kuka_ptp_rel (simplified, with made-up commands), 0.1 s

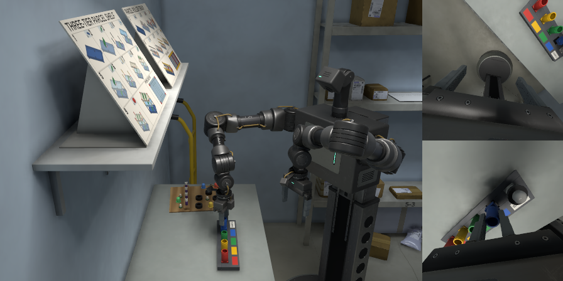R joints 92 23 -116 101 -65 -2 46, 501 -186 87, 0 0 -100, -86 -50 0, 27. L joints 119 17 -103 134 -68 16 -153, 369 117 286, 0 0 -100, 0 -100 0, 110. Torso joints 748. Base. Camera 1267 1041 1060, -46 -80 -37, -87 50 -1

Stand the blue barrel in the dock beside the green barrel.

R: PTP_REL {A1 -0.80, A2 -0.24, A3 -0.18, A4 -0.66, A5 0.41, A6 -0.49, A7 -0.38}
R: GRIP(22.4)
L: PTP_REL {A1 -0.02, A2 0.03, A3 -0.03, A4 -0.07, A5 -0.01, A6 0.01, A7 -0.10}
